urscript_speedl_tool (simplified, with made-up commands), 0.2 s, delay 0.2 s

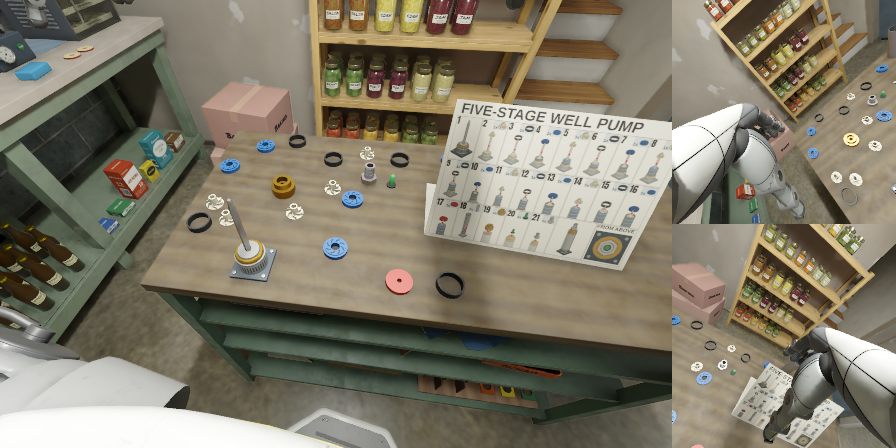R 176 62 389, 0 100 0, 28 0 96, 104, tips 9 -10 133, 25 112 135, 7 113 135, -11 113 131. L -326 98 457, 0 100 0, -28 0 -96, 104, tips 9 10 133, 25 -112 135, 6 -113 135, -11 -113 131. Base. Camera 511, 0 76 65, 100 0 0

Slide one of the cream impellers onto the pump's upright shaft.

right: speedl(in_tool([0.000, 0.000, 0.000, 0.00, 0.00, 0.00]), a=5)
right: rq_move(25)
right: set_thumb([0.000, 0.000, 0.000])
right: set_index([-0.023, 0.000, 0.000])
right: set_middle([-0.007, -0.166, -0.045])
right: set_ring([-0.002, -0.140, -0.015])
left: speedl(in_tool([0.000, 0.000, 0.000, 0.00, 0.00, 0.00]), a=5)
left: rq_move(0)
left: set_thumb([0.000, 0.000, 0.000])
left: set_index([0.000, 0.000, 0.000])
left: set_middle([0.000, 0.000, 0.000])
left: set_ring([0.000, 0.000, 0.000])
set_base([0.000, 0.000, 0.00])
